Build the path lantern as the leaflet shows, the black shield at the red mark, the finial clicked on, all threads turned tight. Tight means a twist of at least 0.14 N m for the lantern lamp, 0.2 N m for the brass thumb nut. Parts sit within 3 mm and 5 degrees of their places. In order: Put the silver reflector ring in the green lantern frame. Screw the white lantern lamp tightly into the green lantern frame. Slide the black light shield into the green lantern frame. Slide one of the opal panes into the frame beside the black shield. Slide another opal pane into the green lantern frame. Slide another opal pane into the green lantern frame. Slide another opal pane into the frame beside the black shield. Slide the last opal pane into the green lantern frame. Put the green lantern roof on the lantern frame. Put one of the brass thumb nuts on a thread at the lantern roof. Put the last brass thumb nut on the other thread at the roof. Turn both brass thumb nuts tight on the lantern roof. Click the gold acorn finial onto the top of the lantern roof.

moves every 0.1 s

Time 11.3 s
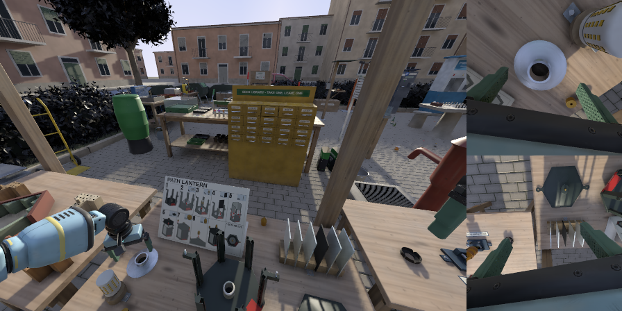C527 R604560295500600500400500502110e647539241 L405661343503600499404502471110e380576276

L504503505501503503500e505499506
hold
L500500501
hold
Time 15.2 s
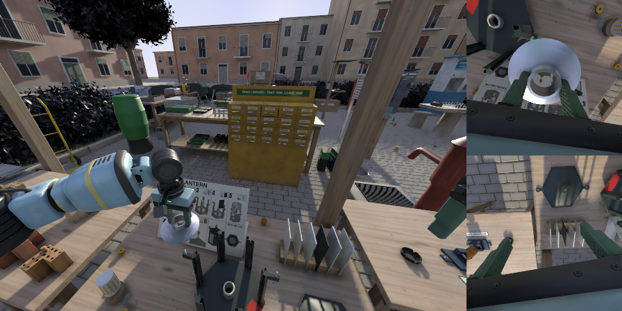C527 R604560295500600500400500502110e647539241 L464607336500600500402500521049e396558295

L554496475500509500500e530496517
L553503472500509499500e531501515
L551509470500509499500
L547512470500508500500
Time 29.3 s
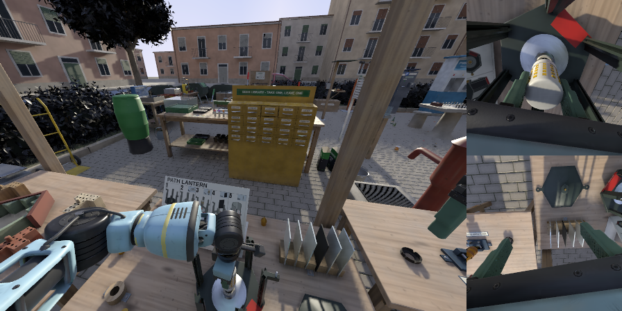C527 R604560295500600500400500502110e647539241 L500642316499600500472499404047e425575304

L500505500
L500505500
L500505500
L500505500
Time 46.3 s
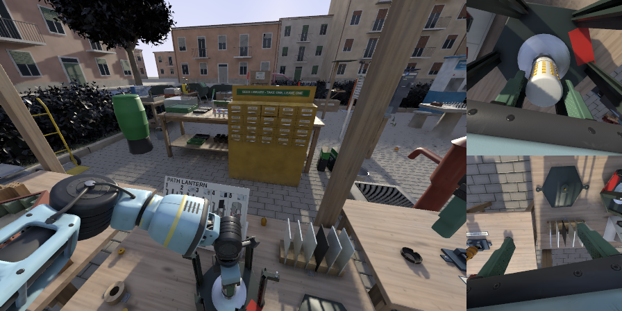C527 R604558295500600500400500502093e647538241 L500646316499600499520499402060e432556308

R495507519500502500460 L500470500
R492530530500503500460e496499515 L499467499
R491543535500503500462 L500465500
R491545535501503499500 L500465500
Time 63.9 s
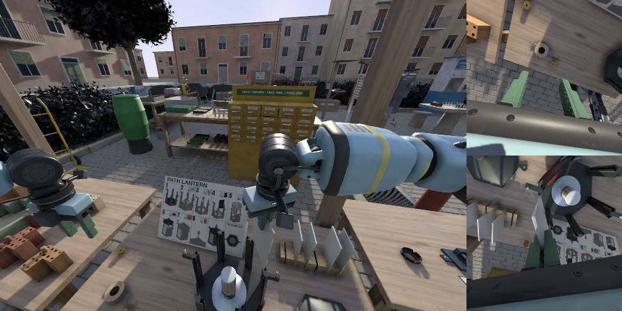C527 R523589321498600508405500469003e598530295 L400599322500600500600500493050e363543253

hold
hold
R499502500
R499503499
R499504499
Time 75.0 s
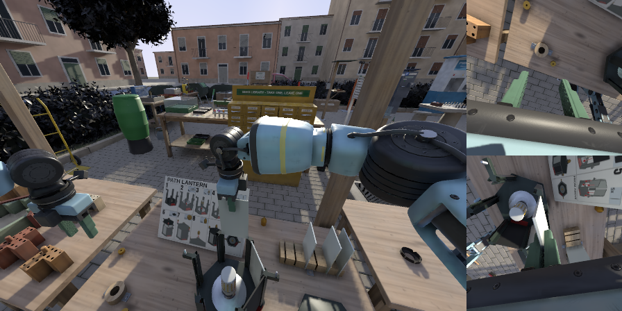C527 R503592339504600499521500598003e567529301 L400599322500600500600500493050e363543254

R503502499501500504500
R502503499
R501505499
R501504500
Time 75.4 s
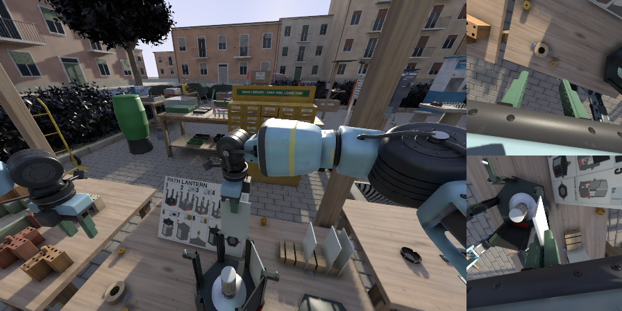C527 R505594339500600500521500598003e571529302 L400599322500600500600500493050e363543254

hold
hold
R500510500
R500521500
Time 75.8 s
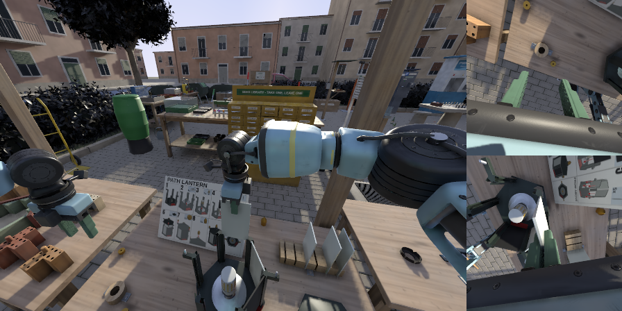C527 R505595339500600500521500598003e571531302 L400599322500600500600500493050e363543254

R500532499
R500538500
R500542500e497519504
R500543500e496518503
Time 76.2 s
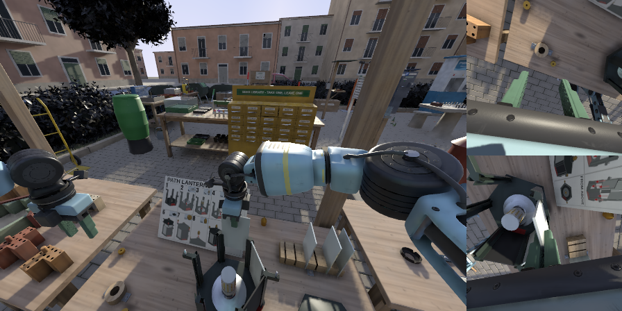C527 R505611338500600500521500598003e570538303 L400599322500600500600500493050e363543253

R500542499e496521503
R500539499
R500533499500500500500
R500525499
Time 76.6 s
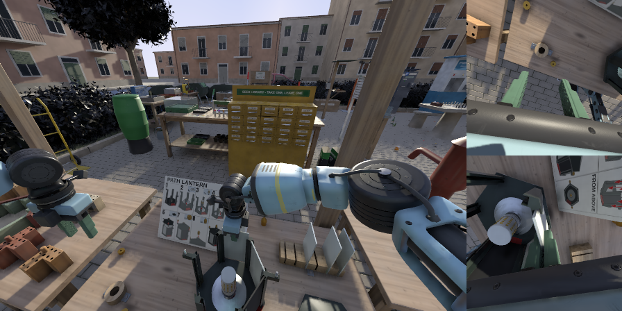C527 R505628338500600500521500598003e568547304 L400599322500600500600500493050e363543253

R500518499
R500512498
R500506498
hold
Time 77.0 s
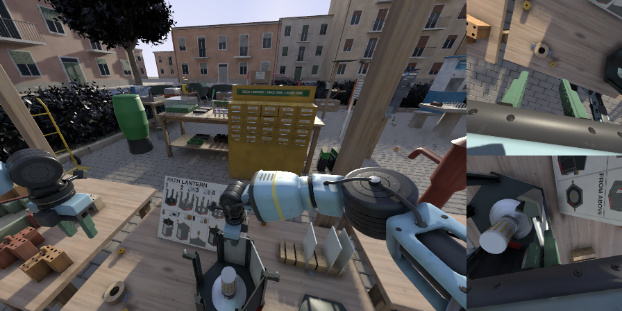C527 R505634339500600500521500598003e567551305 L400599322500600500600500493050e363543253

R501501498
hold
R500500500
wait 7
R500500500500500500517
hold
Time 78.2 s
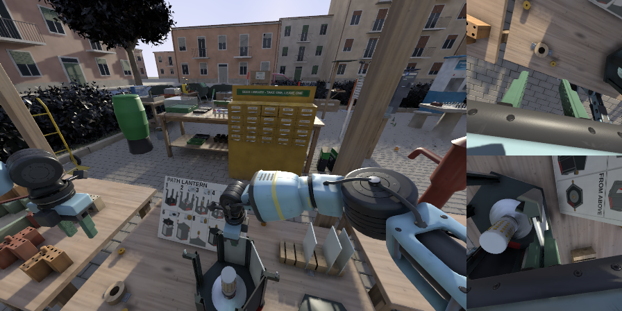C527 R505634339500600500521500598004e567551305 L400599322500600500600500493050e363543253

hold
hold
hold
R500493500
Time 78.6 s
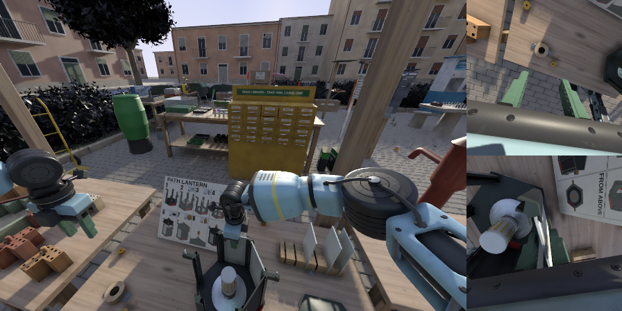C527 R505634339500600500521500598020e567551305 L400599322500600500600500493050e363543253

R500483499
R500473499
R500469499500500500506
R507468501500505500500
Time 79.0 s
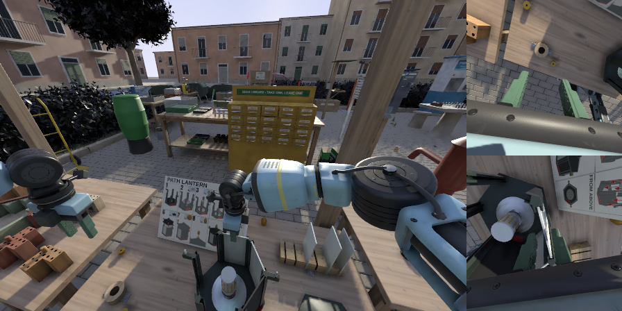C527 R505622338500600500522500598026e569545304 L400599322500600500600500493050e363543253

R518471503500514500500
R533477505500523500500
R548484507500529500500
R556491509500531500500e541487490
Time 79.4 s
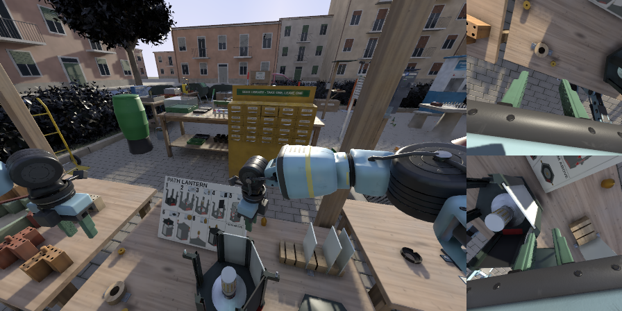C527 R522613341500600501556499583026e581537302 L400599322500600500600500493050e363543253

R558495509499532501500e540490488
R557500508499532500500
R557504509500532500500
R557511508500532500500
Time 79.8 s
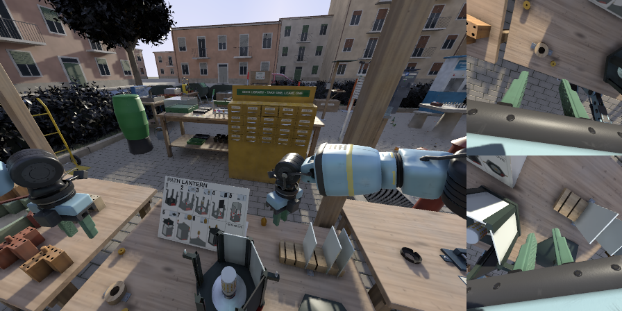C527 R547613345499600500588501547026e599535297 L400599322500600500600500493050e363543254

R557515508500531499500
R555519508500531499500
R553522508501531500500
R547525507501530500500e517510492
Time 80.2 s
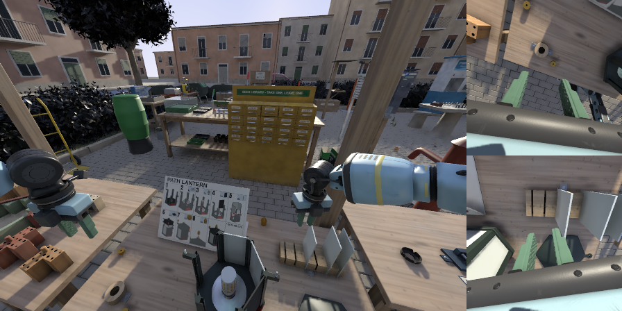C527 R570622349499600500600501501026e611539291 L400599322500600500600500493050e363543253

R537530505500527500500
R522533503500518500500
R509534501500507499500
R501532500
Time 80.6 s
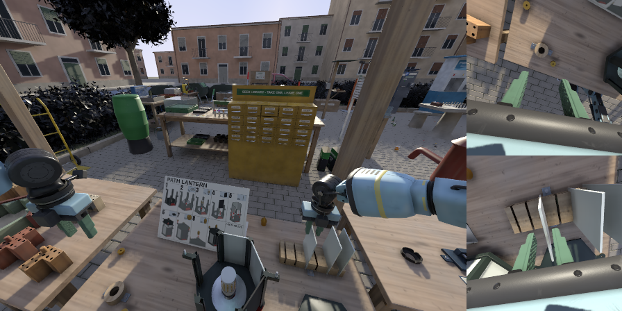C527 R578636350500600500598500479026e613546290 L400599321500600500600500493050e363543253

R499527500
R500518500
hold
hold
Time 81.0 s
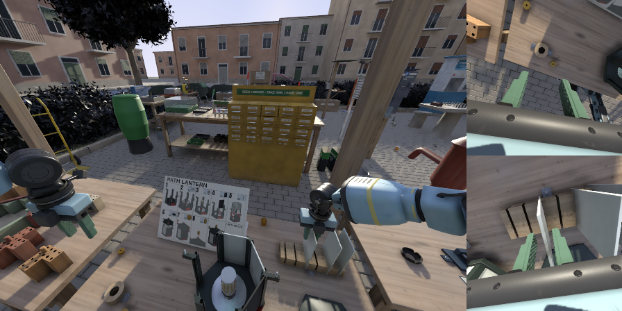C527 R578642350500600500598500479026e611550292 L400599321500600500600500493050e363543253

hold
hold
R500500500500500500474
hold
hold
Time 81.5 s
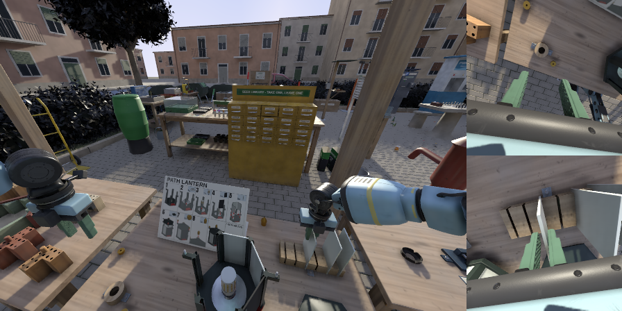C527 R578642350500600500598500479006e611550292 L400599321500600500600500493050e363543253

hold
R500498500
R500488500
R500476501
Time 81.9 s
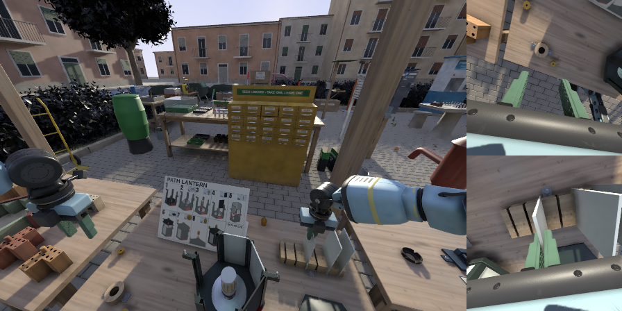C527 R578640350500600500598500479003e612549291 L400599321500600500600500493050e363543253

R499468501
R496463500500501500500
R487456501500502501500e498475498
R479451502499504501500
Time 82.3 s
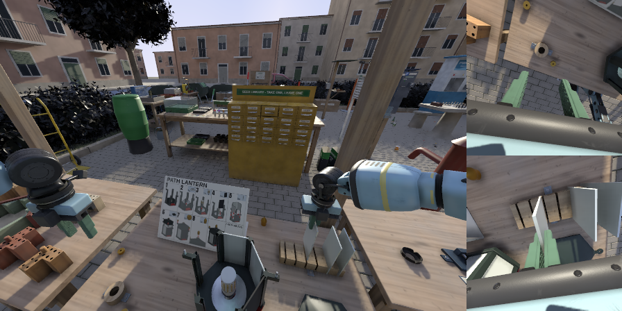C527 R576624350499600500597501478003e613540290 L400599321500600500600500493050e363543253

R469452503499505500500
R463456503499506500500
R459458504499507501500
R457461504499508501500
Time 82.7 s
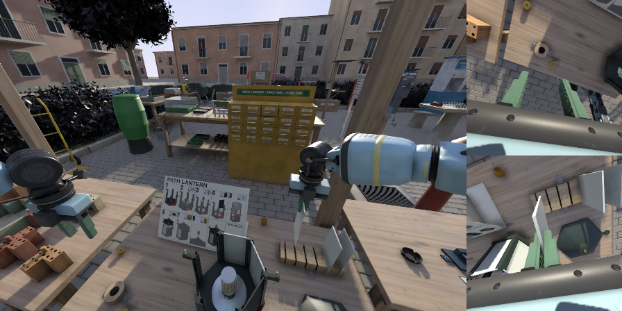C527 R561604351499600499595501469003e605531292 L400599321500600500600500493050e363543253

R454464503499508501500
R452466502500508501500e467482508
R450469499500508501500e464483508
R448473497499508501500e463486506
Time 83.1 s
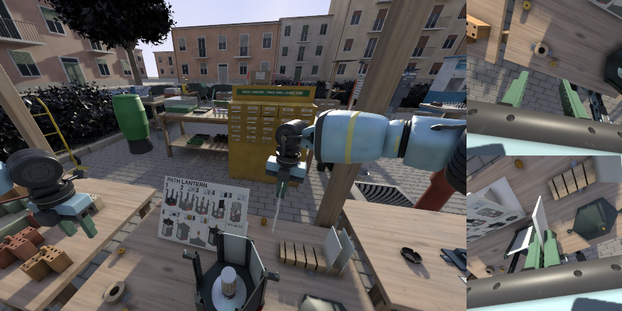C527 R540589352498600498591501457003e591523296 L400599322500600500600500493050e363543253

R447479493499508501500
R445482490499509501500
R445490485499509501500
R445496482499508501500
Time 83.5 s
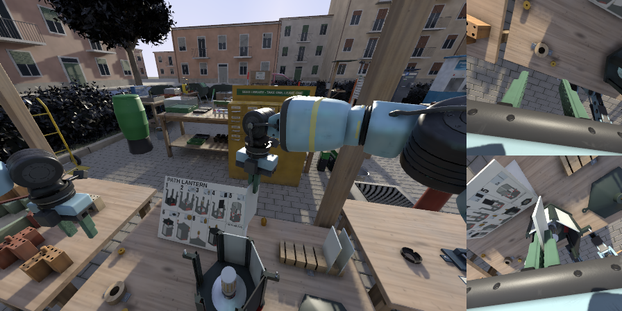C527 R516582347497600496584501446003e574520298 L400599322500600500600500493050e363543253

R445501479499508501500
R447506477499508501500
R451509477499507501500
R457511480499506501500
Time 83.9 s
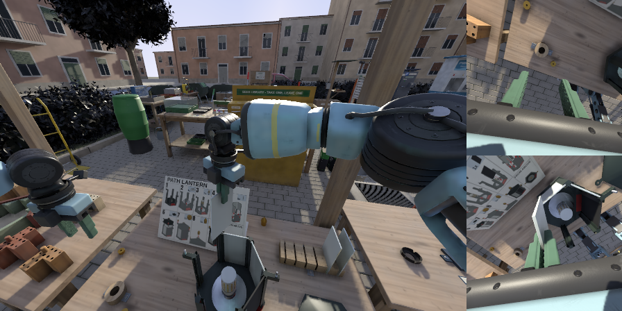C527 R493584337495600495577501436003e559520298 L400599322500600500600500493050e363543253

R468512486499504500500
R481511491500503500500
R492507496
hold
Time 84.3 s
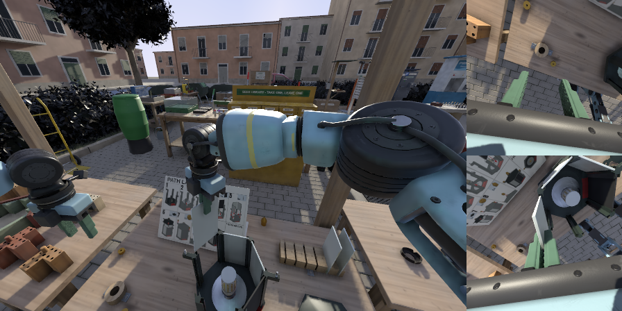C527 R483588333495600495574500432003e552522298 L400599322500600500600500493050e363543253

hold
hold
hold
R501501499499499500500
R501502499
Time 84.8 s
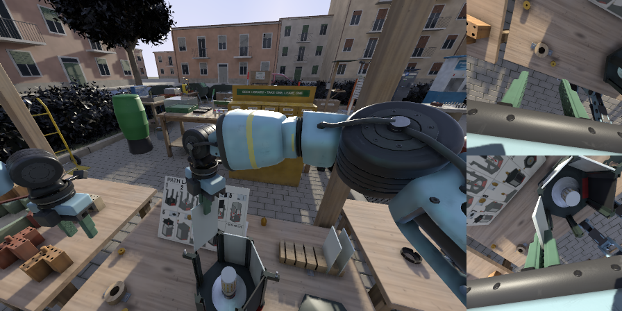C527 R484589333495600494574500433003e552522298 L400599322500600500600500493050e363543253

R501504500
R500505500
R501504501
R502502502501500499500
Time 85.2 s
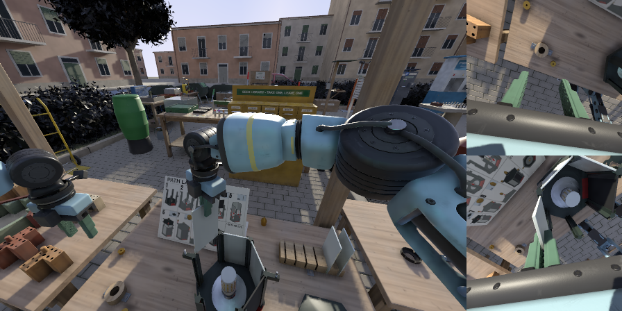C527 R484590333495600494574500433003e552523298 L400599322500600500600500493050e363543253

R501502501502500499500
R498502498502500498500
R497502498503500497500
R497502498503500497500e492494496
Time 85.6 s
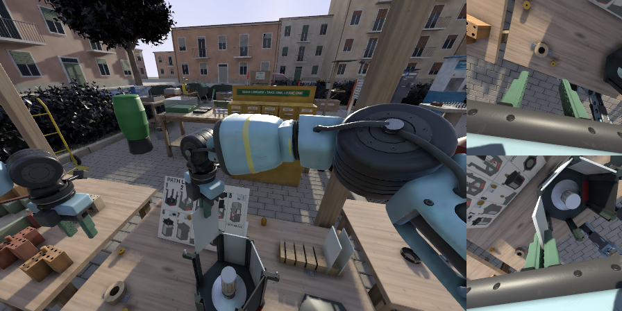C527 R483591332498600497574500433003e550523298 L400599322500600500600500493050e363543253

R498503498503500498500
R499504498
R499504498
R499503499
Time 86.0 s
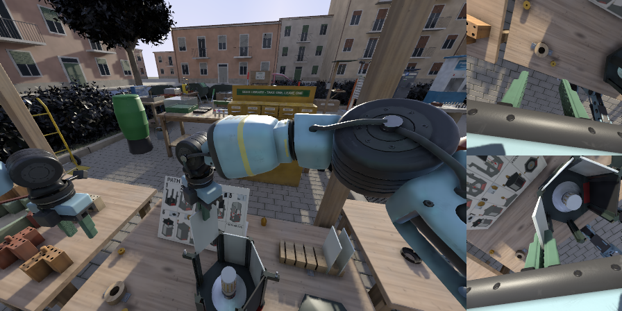C527 R483593331500600500574500433003e549521297 L400599322500600500600500493050e363543253

hold
hold
hold
R500510500
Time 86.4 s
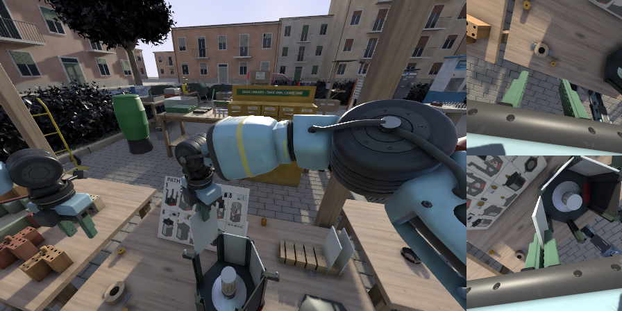C527 R483594331500600500574500433003e549522297 L400599322500600500600500493050e363543253

R500521500
R500532500
R500538500
R500542499
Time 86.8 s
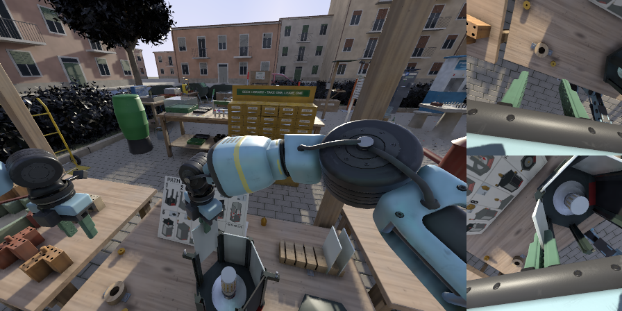C527 R483609331500600499574500433003e548528299 L400599322500600500600500493050e363543253

R500542499
R500542500
R500540500e498530505
R500533499e499527504
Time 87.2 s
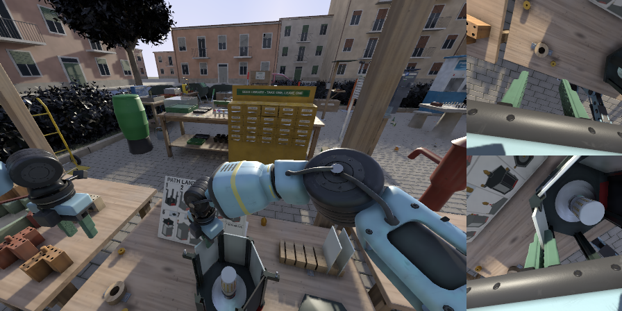C527 R483627331500600500574500433003e546540301 L400599322500600500600500493050e363543253

R500524499e498519502
R500517499e499514501
R500512499e500513502
R500506499e500507501
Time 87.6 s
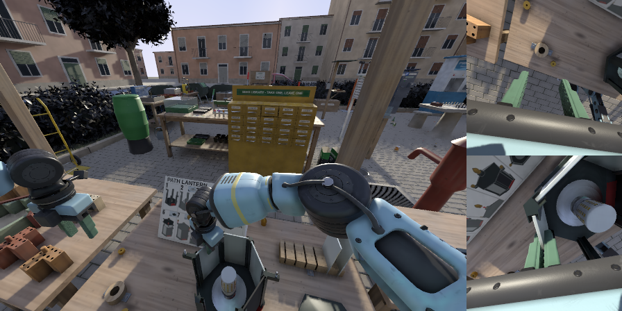C527 R483634331500600500574500433003e546547302 L400599322500600500600500493050e363543253

hold
hold
hold
R500501499500500500517
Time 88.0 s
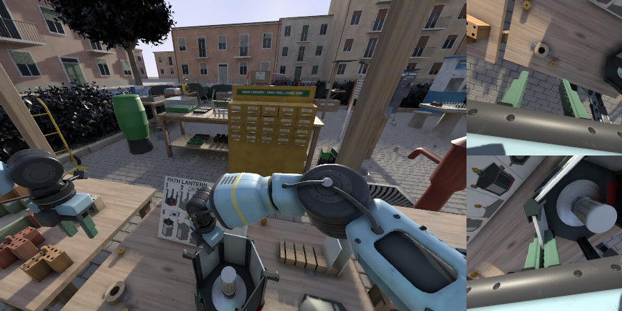C527 R483634332500600500574500433003e546547302 L400599322500600500600500493050e363543254

hold
hold
hold
R500497501
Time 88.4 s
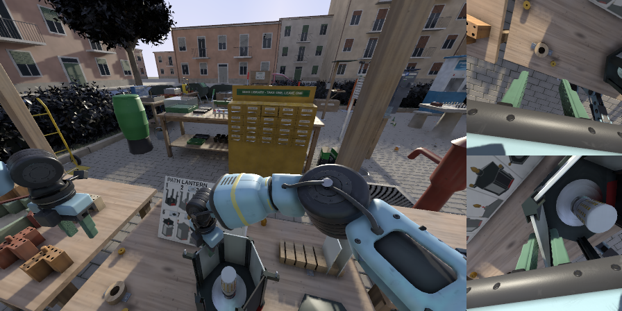C527 R483634331500600500574500433020e546547302 L400599322500600500600500493050e363543254

R500488501
R500477500
R500470500
R502468501500499500506
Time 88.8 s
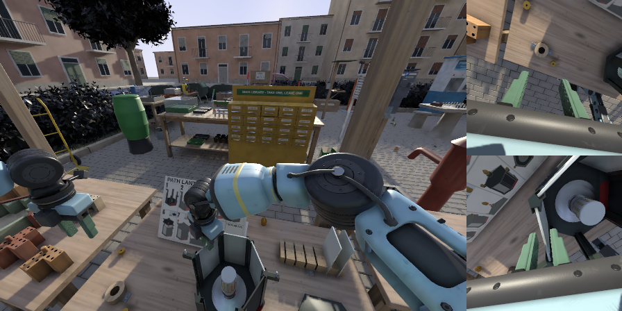C527 R483624331500600500574500433020e547542302 L400599322500600500600500493050e363543254

R512470502500498500500
R526475503499496500500
R542483505499494500500
R553489507500493500500
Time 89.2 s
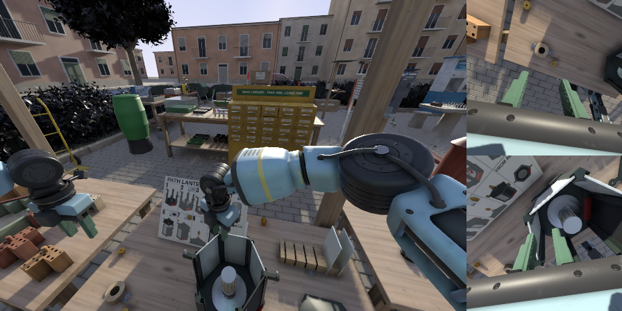C527 R496614333499600500579500439026e559534302 L400599322500600500600500493050e363543254

R558493507500493499500
R559495507500493499500
R559497507500493500500
R558498507499493500500
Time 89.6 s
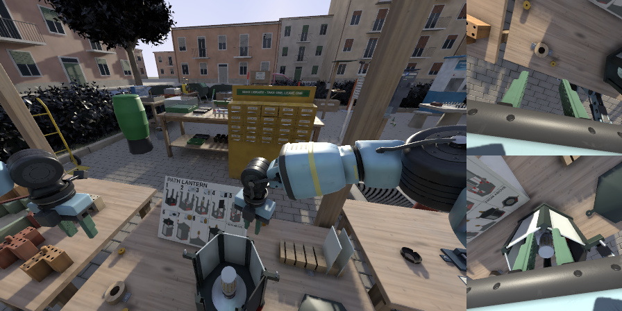C527 R522612336499600500585501447026e582530300 L400599322500600500600500493050e363543254

R558500507499493499500e543498488
R559503507500493499500e541498486
R559505507500493499500
R558508506499493499500
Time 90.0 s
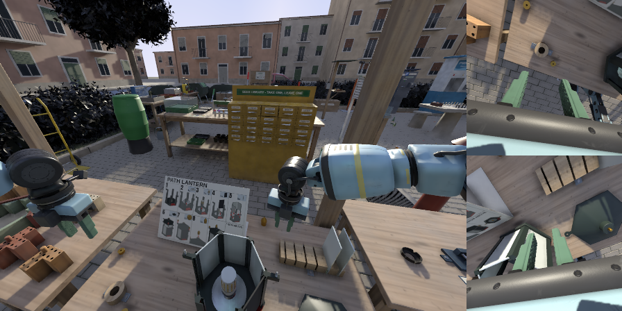C527 R547613339500600500590500457026e600530295 L400599322500600500600500493050e363543253

R558509506500493500500
R558512506500493500500
R557514506500493499500
R556515506500493499500
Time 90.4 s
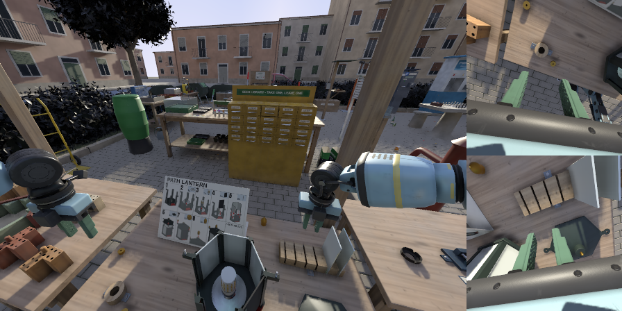C527 R572619342500600500594500467026e615535287 L400599322500600500600500493050e363543253

R556516506500493499500
R555519506500493500500e521520486
R547523505499493500500e515521490
R536527504500494499500
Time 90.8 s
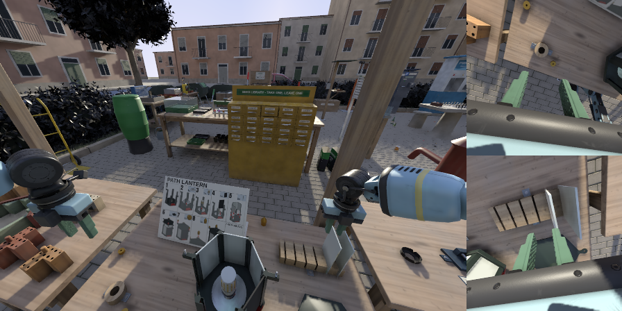C527 R594628345500600499597500477026e624543281 L400599322500600500600500493050e363543253

R519531502
R505533500500499500500
R499531500
R500524500
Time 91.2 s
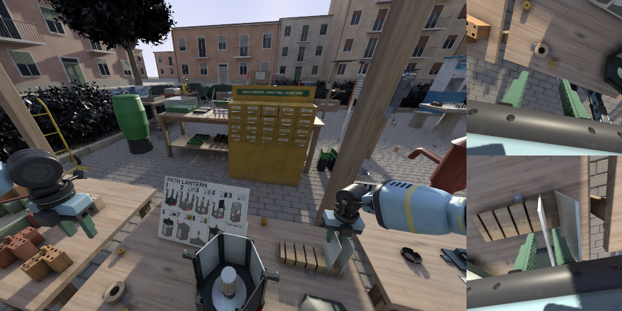C527 R597641345500600499598500479026e624551282 L400599322500600500600500493050e363543253

R500513500
hold
hold
hold
R500500500500500500474
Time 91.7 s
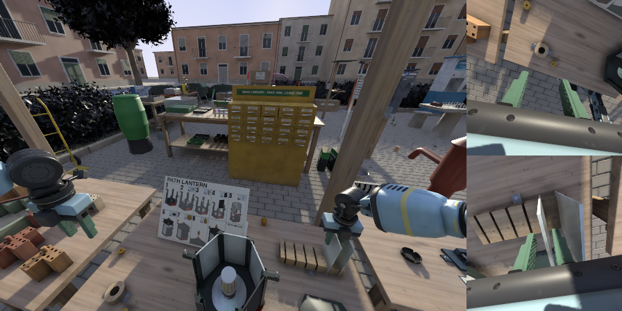C527 R597643345500600499598500479026e623552283 L400599322500600500600500493050e363543253

hold
hold
hold
R500498500
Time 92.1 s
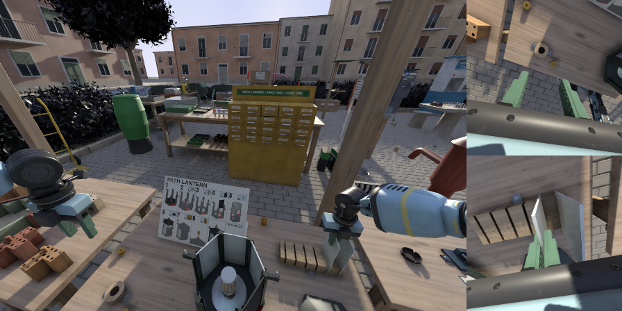C527 R597643345500600500598500479003e623552283 L400599322500600500600500493050e363543253

R500488500
R499476500
R495467499500497500500
R488463497500493500500
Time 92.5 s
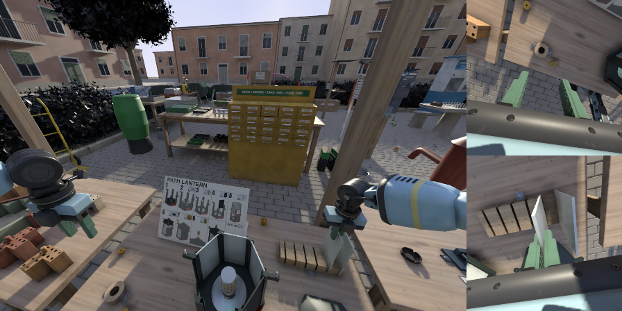C527 R596632345500600500598499482003e625548281 L400599322500600500600500493050e363543253

R474460495500488500500e499476498
R463459491499484499500
R456458490499482499500
R455459489499482499500
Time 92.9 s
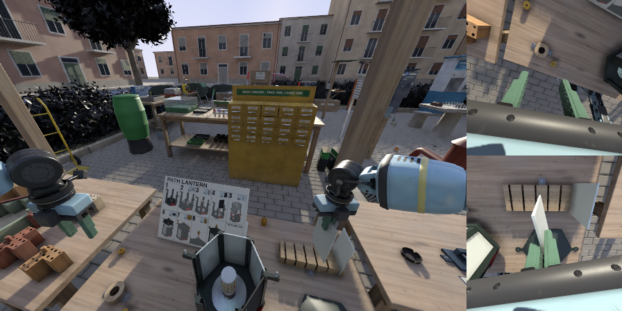C527 R580614341502600500600498507003e623538282 L400599322500600500600500493050e363543253

R454459489499482500500
R454460489499483500500
R453462487500483500500e480476508
R452463485499482500500e477477509
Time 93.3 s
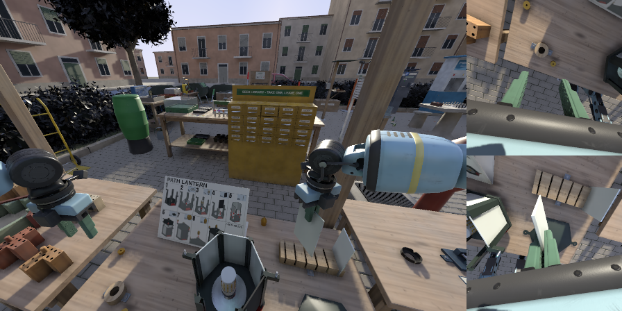C527 R560597335503600500594497533003e616528285 L400599322500600500600500493050e363543253

R451465483499482499500
R451468481499482499500
R451471479499481500500
R450474476499481500500
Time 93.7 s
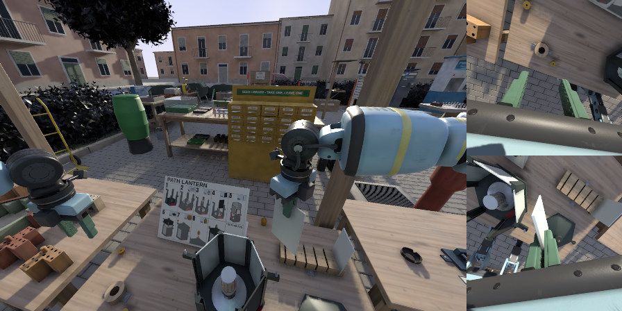C527 R538583326504600499581497558003e604521289 L400599322500600500600500493050e363543253

R450478472499481500500e469483507
R449481469499482500500
R450487465498482500500
R451492463498482499500
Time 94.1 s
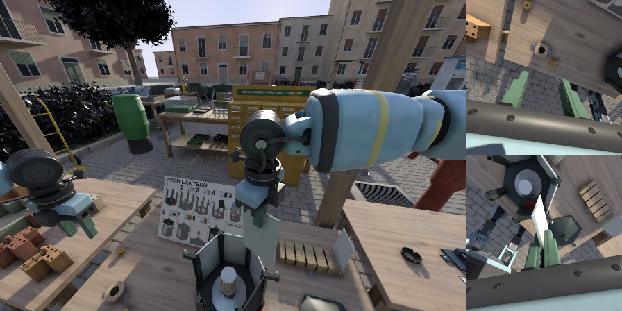C527 R517576311506600499561497579003e589514292 L400599322500600500600500493050e363543253

R451497463499481500500
R452503463499480500500
R457514465498479500500e459502506
R465524471498479500500
